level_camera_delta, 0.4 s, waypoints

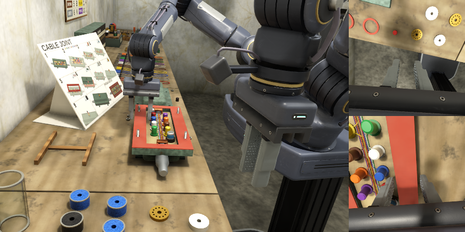R -78 356 847, 0 100 0, -100 0 -9, 46. L 132 211 337, -1 100 0, -24 0 97, 26. Base. Camera 427, 4 38 92, 100 -9 0

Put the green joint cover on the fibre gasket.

R500485501500500500500 L500500500500501500500 B500500500
